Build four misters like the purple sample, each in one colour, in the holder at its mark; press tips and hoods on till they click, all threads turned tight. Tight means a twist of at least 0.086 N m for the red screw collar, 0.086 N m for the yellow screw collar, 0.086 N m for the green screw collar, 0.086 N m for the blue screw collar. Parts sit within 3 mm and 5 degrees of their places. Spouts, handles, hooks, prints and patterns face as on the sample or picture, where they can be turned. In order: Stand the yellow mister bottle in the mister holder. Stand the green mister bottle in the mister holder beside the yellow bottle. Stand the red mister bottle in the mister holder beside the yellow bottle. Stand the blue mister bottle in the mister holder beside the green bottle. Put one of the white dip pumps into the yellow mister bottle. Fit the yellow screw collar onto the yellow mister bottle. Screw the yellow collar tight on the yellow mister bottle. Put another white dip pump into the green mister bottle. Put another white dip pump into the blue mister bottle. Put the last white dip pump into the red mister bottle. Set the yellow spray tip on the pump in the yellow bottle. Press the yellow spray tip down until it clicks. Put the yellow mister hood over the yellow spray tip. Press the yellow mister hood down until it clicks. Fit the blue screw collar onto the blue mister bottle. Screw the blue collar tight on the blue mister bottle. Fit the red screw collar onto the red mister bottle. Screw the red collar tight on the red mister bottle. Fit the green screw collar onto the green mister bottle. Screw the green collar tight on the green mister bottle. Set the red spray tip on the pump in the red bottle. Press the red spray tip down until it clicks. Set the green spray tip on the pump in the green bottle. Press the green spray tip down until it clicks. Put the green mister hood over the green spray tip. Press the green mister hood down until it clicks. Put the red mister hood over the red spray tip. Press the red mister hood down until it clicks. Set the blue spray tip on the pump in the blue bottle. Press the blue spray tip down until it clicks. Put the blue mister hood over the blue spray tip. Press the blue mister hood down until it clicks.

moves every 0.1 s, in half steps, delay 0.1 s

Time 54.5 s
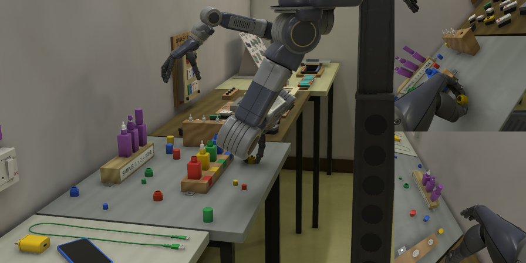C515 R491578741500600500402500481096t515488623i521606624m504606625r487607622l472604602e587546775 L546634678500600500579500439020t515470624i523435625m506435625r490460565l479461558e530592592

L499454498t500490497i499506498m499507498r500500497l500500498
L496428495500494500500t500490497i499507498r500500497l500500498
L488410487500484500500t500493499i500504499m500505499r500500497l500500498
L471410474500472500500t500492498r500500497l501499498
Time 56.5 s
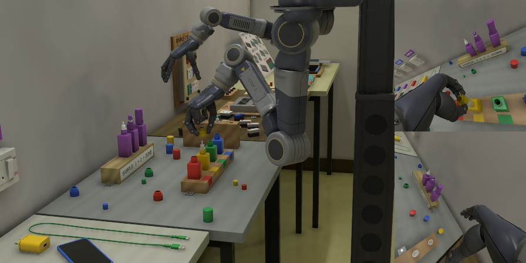C515 R491578741500600500402500481096t515488623i521606624m504606625r487607622l472604602e587546775 L507602647501600500599499512019t515470624i524436625m506436625r490458556l478458551e563603603

hold
L502500499
hold
hold
L501502497
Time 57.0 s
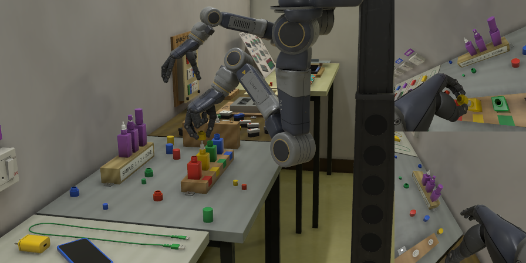C515 R491578741500600500402500481096t515488623i521606624m504606625r487607622l472604602e587546775 L507604647501600500599499513019t515470624i524436625m506436625r490458556l478458551e566603601

L503514497
L503528497499500503500
L503532497
L503532497
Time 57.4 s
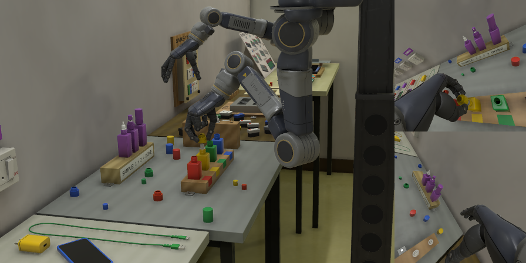C515 R491578741500600500402500481096t515488623i521606624m504606625r487607622l472604602e587546775 L507608647500600499599500512019t515470624i524436625m506436625r490458556l478458551e572603599

L501524497
L501516497
L501508497
hold
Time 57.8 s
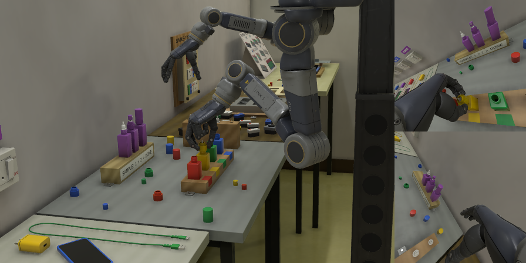C515 R491578741500600500402500481096t515488623i521606624m504606625r487607622l472604602e587546775 L507612647500600499599500512019t515470624i524436625m506436625r490458556l478458551e575603598

hold
L499502498500528500500t499489497r500499500
L501502497500556500500
L503502497500578500500
